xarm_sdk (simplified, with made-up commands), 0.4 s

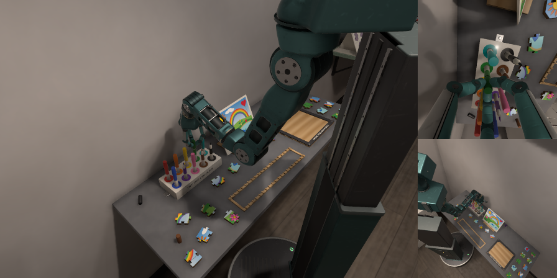R 411 -278 142, -2 3 -100, -53 85 3, 10, tips 0 -12 151, 12 7 152, -12 7 152. Base. Camera 204 564 873, 12 -76 -64, -99 -11 -7
arm.set_servo_cartesian([411.0, -277.7, 142.4, 178.0, 0.2, -147.9])
arm.set_gripper_position(56)
arm.move_thumb(0.0, -11.9, 151.5)
arm.move_index(11.8, 6.8, 151.7)
arm.move_middle(-12.1, 7.0, 151.6)
base.move(0.0, 0.0, 0.0)

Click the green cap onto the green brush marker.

arm.set_servo_cartesian([411.1, -277.8, 130.1, 178.1, 0.2, -147.9])
arm.set_gripper_position(79)
arm.move_thumb(0.0, 7.9, 140.0)
arm.move_index(-16.6, -7.6, 130.4)
arm.move_middle(16.9, -8.0, 129.5)
base.move(0.3, 0.0, 0.0)
